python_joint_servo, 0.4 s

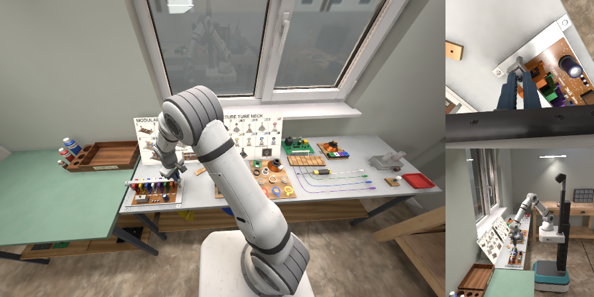R joints -44 38 105 0 37 166, 443 364 103, 0 0 -100, -85 53 0, 8. Torso joints 479. Base. Camera 4 146 771, 69 -4 -72, -5 -100 0
arm.servo_j([-0.761, 0.665, 1.836, 0.000, 0.639, 2.893])
arm.gripper.move(0.008)
torso.move(0.479)
base.move(0.000, 0.000, 0.000)

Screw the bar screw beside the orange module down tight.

arm.servo_j([-0.760, 0.663, 1.841, -0.006, 0.630, 2.692])
arm.gripper.move(0.023)
